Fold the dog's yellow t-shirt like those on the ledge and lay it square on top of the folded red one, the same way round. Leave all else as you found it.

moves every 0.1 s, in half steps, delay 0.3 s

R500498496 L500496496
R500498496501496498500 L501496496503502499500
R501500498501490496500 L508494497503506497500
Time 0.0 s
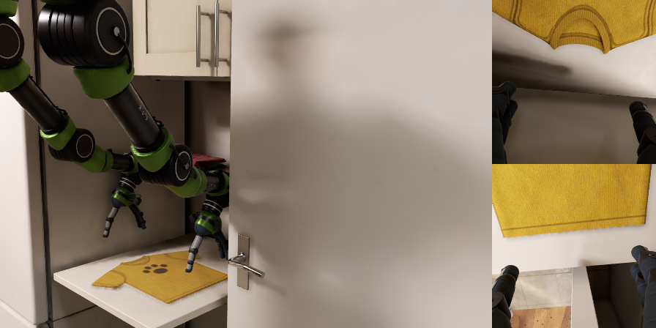C510 R472633591500600500567500574126t500425646i512574647m488574647e452549528 L392633664500600500433500425126t500575645i512426647m488426647e370549602

R501502498505482493500 L515494495507510494500
R501502498506474490500 L521490496509516493500
R499502497507468488500 L525488493512520492500
R499500497506464485500 L526484493515522491500
R498498499506462485500 L526482489515524491500
R498496499504460484500 L526480489515524491500
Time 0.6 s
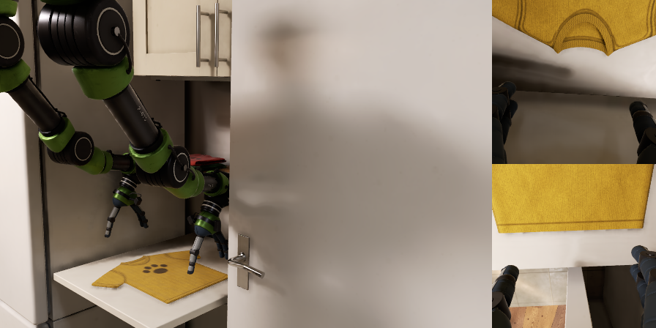C510 R473633591505600503558495582126t500425646i512574647m488574647e449552527 L395632664503600504429505430126t500575645i512426647m488426647e370553597

R496494500504460484500 L524476488515524491500
R496494499503460486500 L524474488516524493500
R494492498503460488500 L523472486516524493500
R493490497501460487500 L523470486516526493500
R490486498501460487500 L523466486516526493500
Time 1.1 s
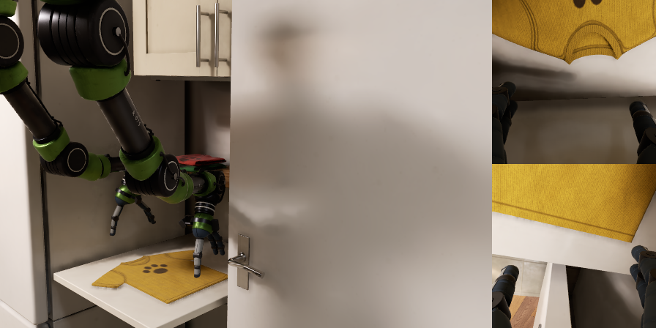C510 R473633592514599509531487594126t500425646i512574647m488574647e443556523 L400628663512598513418517445126t500575645i512426647m488426647e368560588

R488486497500460489500 L521462485517526494500
R487484495497458490500 L521458485517526494500
R485484494497458490500 L521456485519526497500
R481482493497458492500 L521452485519526497500
R481482493497460492500 L520448487519526497500
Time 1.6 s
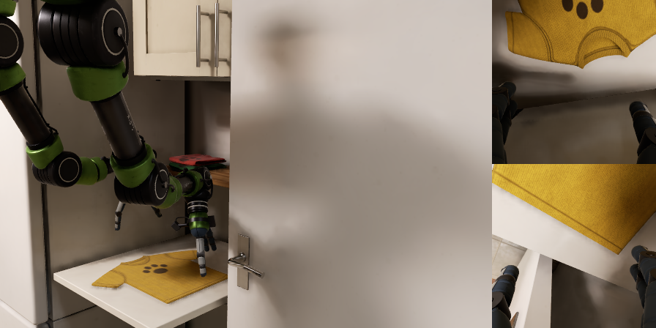C510 R471631592518597515500485599126t500425646i512574647m488574647e438560518 L406621660520596522410527465126t500575645i512426647m488426647e366565579

R478482489495460496500 L522442487519526497500
R475480488495460496500 L522438489520526497500
R471480486494458498500 L523434492522526498500
R471480486494458500500 L522432494522526500500
R471480486491458501500 L521430496522524500500
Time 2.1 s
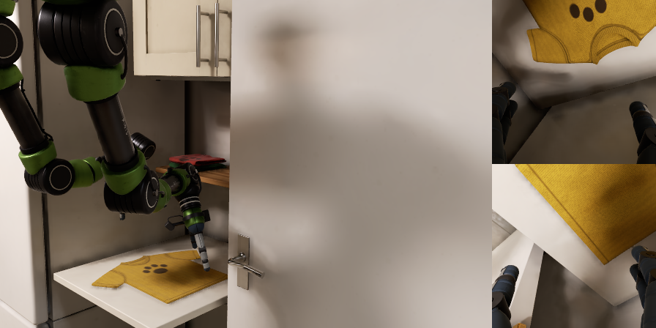C510 R467627591518597518468489594126t500425646i512574647m488574647e434564512 L410610658527591530406532487126t500575645i512426647m488426647e364568572

R471480486491458501500 L521428496522524500500
R473480487494458500500 L519428495522524500500
R473480487494458500500 L517428494523522503500
R476480486494460500500 L516428492523522503500
R477478487494460498500 L515428491523520503500
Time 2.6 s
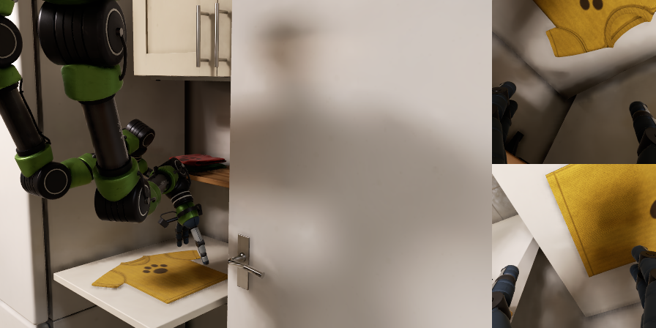C510 R460623589513598517440494580126t500425646i512574647m488574647e431567506 L415595658534586539406532511126t500575645i512426647m488426647e363569568

R480478485494460498500 L512430492523520503500
R482476486493458497500 L510432491524518505500
R483476489493458497500 L508434490524518505500
R483476489493458495500 L506436490521516506500
R485476490493458495500 L506438491521516506500
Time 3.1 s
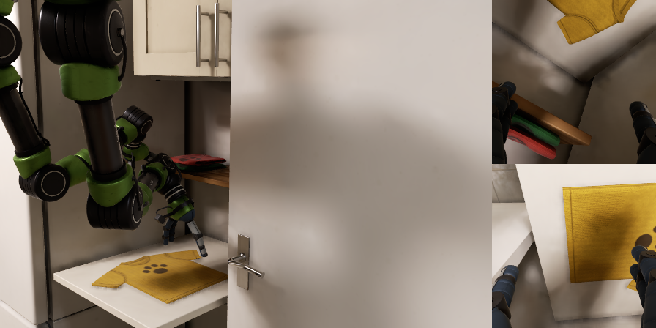C510 R455618586509598516418498558126t500425646i512574647m488574647e429569501 L419580657539579547409527531126t500575645i512426647m488426647e363570566

R487476488493460495500 L504440491521516506500
R487474488493460495500 L501442492522514509500
R489474489494460493500 L502444490520514508500
R489476489494460493500 L502446490520512508500
R491476490494460493500 L501448492520512508500
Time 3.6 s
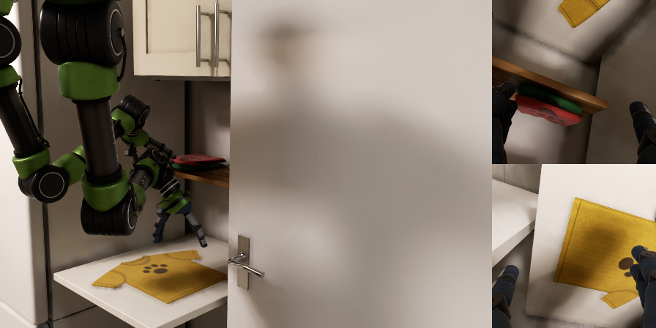C510 R452613584507599513404503529126t500425646i512574647m488574647e427571496 L420566656541573554412516545126t500575645i512426647m488426647e364570564

R493478491494466493500 L500456494518510509500
R495482491496472494500 L500466496514508508500
R496488494497482497500 L500478496
hold
hold
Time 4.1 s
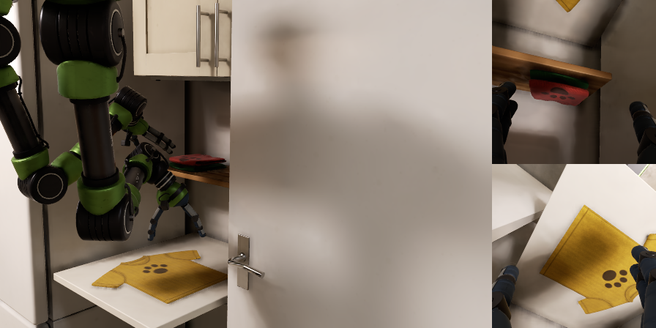C510 R450608582509599511400509501126t500425646i512574647m488574647e426572491 L420556655541568561416503554126t500575645i512426647m488426647e364570563

R499498497
hold
hold
hold
hold
R498498495 L500496496
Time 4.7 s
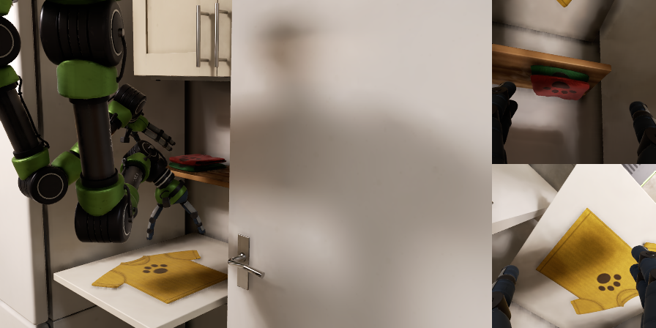C510 R450607582509599510401510495126t500425646i512574647m488574647e426572491 L420554654541567562417500556126t500575645i512426647m488426647e364570563

hold
hold
L500498496
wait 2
L499500497
R501508498e501508503 L499508497e500508500
R501522498e501522503 L499522497e500522500
R499540497e499538502 L499538497e500538500
R499552497e500548500 L499552497e497548497
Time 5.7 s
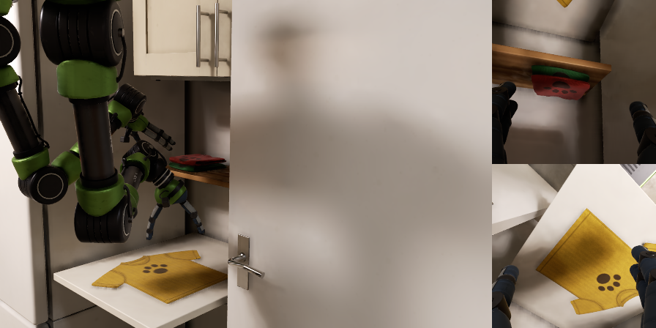C510 R450607582509599510401510495126t500425646i512574647m488574647e426572491 L421554654541567562417500556126t500575645i512426647m488426647e364570563

R499560497e500550500 L499558497e497552497
R499556497e500550500 L499556497e497552497
R499552497e500550500 L500550496e500550500
R499548497e501550503 L500548496e502550501
R501550498e501550503 L500550496e502550501
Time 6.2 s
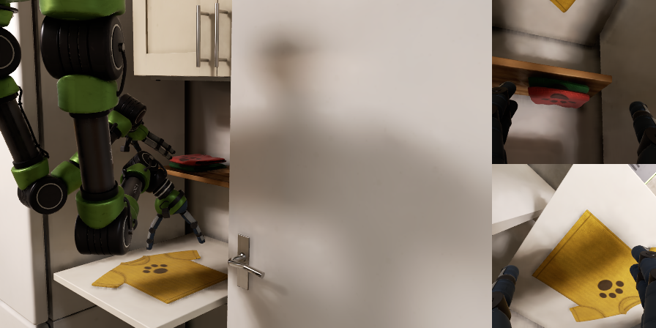C510 R450617582509599510401510495126t500425646i512574647m488574647e426582490 L420564654541567562417500556126t500575645i512426647m488426647e363580562

R501548498e501550503 L499548497e502550501
R501546498e501550503 L499548497e502550501
R499548497e499550502 L499548497e502550501
R499546497e499550502 L499546497e503550503
R499540497e500550504 L499538497e506548507
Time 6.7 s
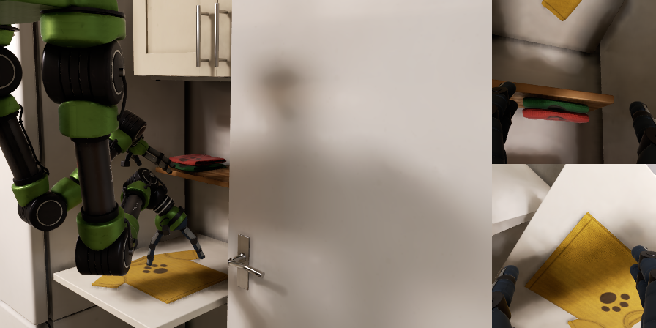C510 R450629582509599510401510495126t500425646i512574647m488574647e426593490 L420575654541567562417500556126t500575645i512426647m488426647e363591562

R499524497e500538504 L501524498e508536507
hold
L501500498
hold
hold
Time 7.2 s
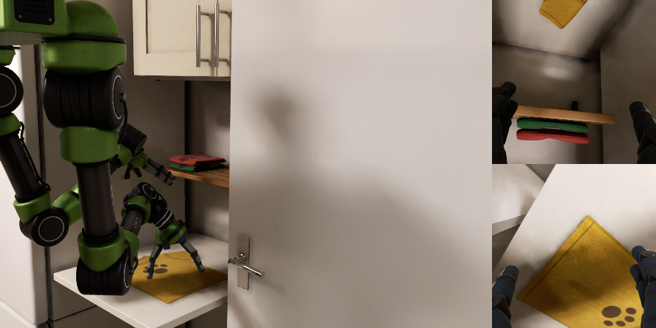C510 R450637582509599510401510495126t500425646i512574647m488574647e426602491 L420583654541567562417501555126t500575645i512426647m488426647e364600563

hold
Rt500501500i500499500m500499500 L499502497t500499500i500501500m500501500
R499502497500498500500t500509500i500491500m500491500 L499508493499504504500t500491500i500509500m500509500
R499502497499494502500t500512500i500488500m500488500 L497518486497508507500t500488500i500512500m500512500
R497504497497490503500t500511499i500489499m500489499 L496530479495514513500t500489500i500511500m500511500
R495504496497488503500t500510499i500490499m500490499 L493540474494516515500t500489500i500511500m500511500
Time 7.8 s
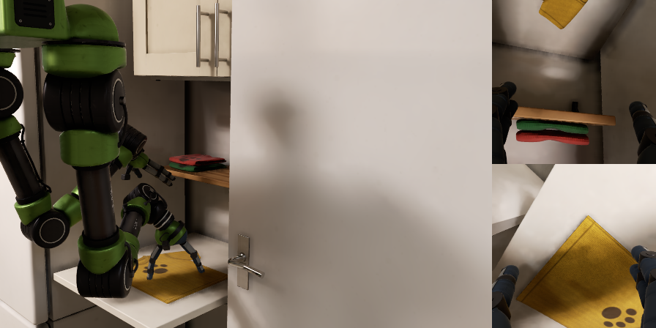C510 R449637582509599510401510494125t500428646i512570647m488570647e426602490 L421584654541567561417500556126t500572646i512429647m488429647e364600563

R493504495497486503500t500511500i500489500m500489500 L491548468493520519500t500489500i500511500m500511500
R494504493497484503500t500512500i500488500m500488500 L490552466490522520500t500489500i500511500m500511500
R494506493495484502500t500512500i500488500m500488500 L489552463490524520500t500489500i500511500m500511500
R494506493495484502500t500512500i500488500m500488500 L487552462490522520500t500489500i500511500m500511500
R495506496497484503500t500512500i500488500m500488500 L485552462490522520500t500489500i500511500m500511500
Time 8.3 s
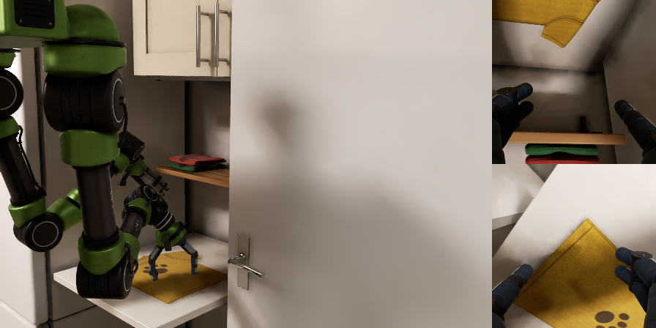C510 R449638581506599508401507485088t500447646i512552647m488552647e426602489 L419593649540575552425494566088t500553646i512448647m488448647e360602558

R496504494497482503500t500512500i500488500m500488500 L485552462492524520500t500489500i500511500m500511500
R495504496497482503500t500512500i500488500m500488500 L483550461490524520500t500489500i500512500m500512500
R494504493497482503500t500502500i500498500m500498500 L482550460491524518500t500488500i500512500m500512500
R494504493497484503500t500510498i500492499m500492499 L482548460491524518500t500493499i500505499m500505499
R496504494497484503500t500503500i500498500m500498500 L480548459493524519500i500503500m500503500
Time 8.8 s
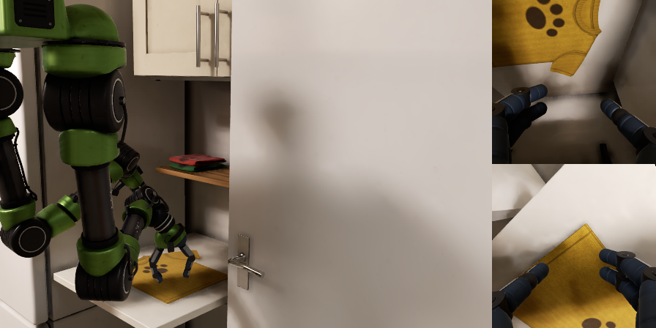C510 R447640580503600505404505472051t500465646i512534647m488534647e427603488 L416605640536584540439489579055t500537646i512464647m488464647e354603552

R496504494497484501500t500510498i500492499m500492499 L480546459493524519500t500494498i500505499m500505499
R495506496497482501500t500501501i500498501m500498501 L478546459493524519500t500487497i500511498m500511498
R495504496497482501500t500507499i500494499m500494499 L476546458491524518500t500497500i500503500m500503500
R495504496497482501500t500498501i500501500m500501500 L476544458491526518500t500504502i500498501m500498501
R495502496497482501500i500501500m500501500 L474544457491526518500t500507502
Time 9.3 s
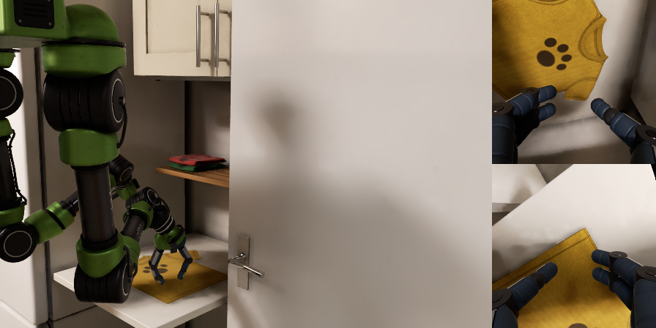C510 R446641579501600503408502460035t500474644i512527646m488527646e427603486 L412616632530591528456487589032t500524644i512475646m488475646e347604546

R496504494497482501500t500496501 L474542457493526519500
R496504494499482502500 L472542456493526519500
R498504495499482502500 L470542456493526517500
R497502497499482502500 L470540456491526516500
R497502497499482502500 L469540455491526516500
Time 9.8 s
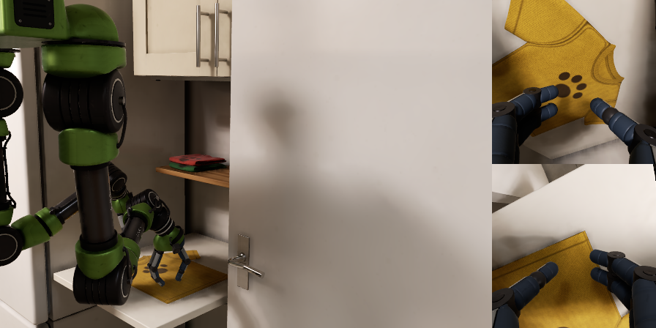C510 R445642579500600501415501448037t500472645i512527646m488527646e427603484 L406626623521596517476489596037t500528645i512473647m488473647e341604540

R497502497498482499500 L468538457491526516500
R497502497498482499500 L468536457493526517500
R497502497500482500500 L466536456494526515500
R497502497500482500500 L467534454494526515500
R497502497500482500500 L466532456492526514500
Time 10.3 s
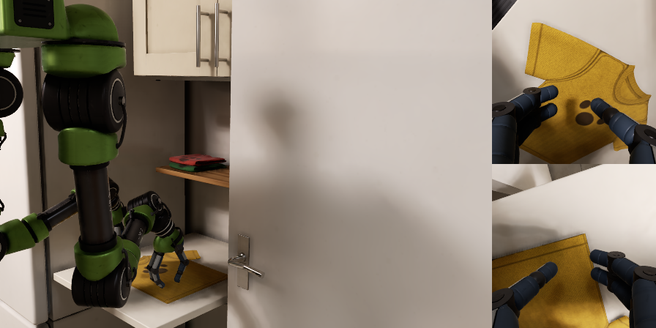C510 R445643578500600500423499437038t500472646i512527646m488527646e427604483 L399635613512599507497493600038t500528645i512473647m488473647e334603533

R497502497500484500500 L467530459493526512500
R499502497501486498500 L473524465494522510500
R499500497501490498500 L478518474497516507500
L488510482
R498498499502496501500 L493504491499504502500
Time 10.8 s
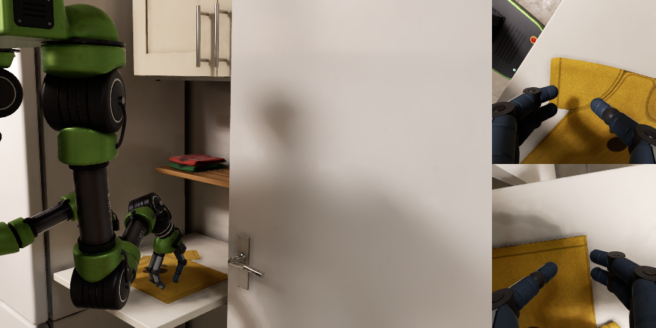C510 R444643578500600499431499427038t500472646i512527646m488527646e427604481 L392642604502600501516499599038t500528645i512473647m488473647e327602527

hold
hold
hold
R501504498 L500502500
R501508498 L502508501
